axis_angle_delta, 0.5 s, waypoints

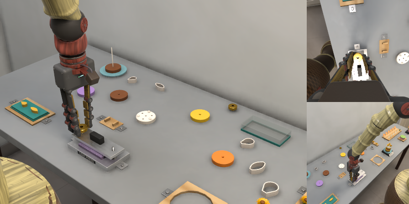R 440 224 65, 0 0 -100, 100 -4 0, 31. Base. Camera -143 -642 737, 60 61 -51, 70 -71 -3

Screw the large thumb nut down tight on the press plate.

position: 0.0 0.0 -0.1; rotation: -0.01 0.00 -1.00 62.7; gripper: 2.6
base: 0.0 0.0 0.0
